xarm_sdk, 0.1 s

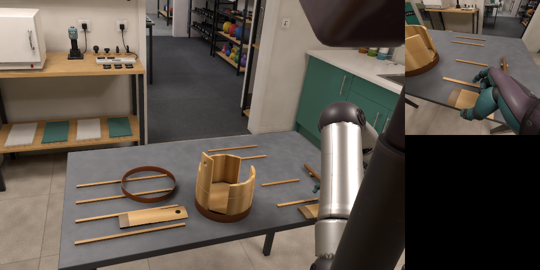R 459 -302 61, 2 58 -82, 100 -4 -1, 49, tips 15 3 124, 15 91 126, 6 43 74, -10 40 66, -21 39 60. Base. Camera -221 394 729, 83 -30 -47, -30 -95 7
arm.set_servo_cartesian([458.7, -301.9, 61.3, -179.5, -35.2, 87.3])
arm.set_gripper_position(436)
arm.move_thumb(15.3, 2.8, 124.2)
arm.move_index(15.2, 90.8, 125.7)
arm.move_middle(6.3, 43.4, 74.2)
arm.move_ring(-10.0, 40.0, 66.0)
arm.move_little(-21.5, 38.9, 59.6)
base.move(0.0, 0.0, 0.0)

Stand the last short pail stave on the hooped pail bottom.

arm.set_servo_cartesian([459.7, -303.7, 55.4, -179.4, -35.1, 88.9])
arm.set_gripper_position(439)
arm.move_thumb(15.3, 2.5, 124.8)
arm.move_index(15.3, 91.0, 125.7)
arm.move_middle(6.3, 43.4, 74.3)
arm.move_ring(-10.2, 40.1, 65.9)
arm.move_little(-21.2, 38.9, 59.6)
base.move(0.3, 0.2, 0.0)
